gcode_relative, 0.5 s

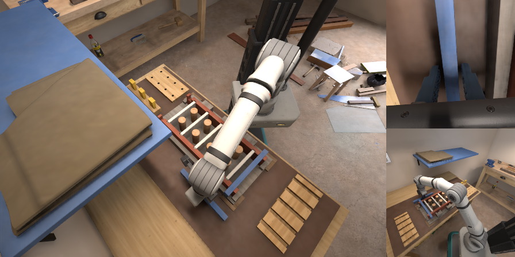R 565 -353 37, 1 -1 -100, -67 74 -1, 29. Base. Camera 671 -382 683, -49 0 -87, 2 100 -1

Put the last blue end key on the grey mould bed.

G91 G1 X-0.4 Y0.2 Z6.9 A0.2 B-0.1 C0.0 S0.0
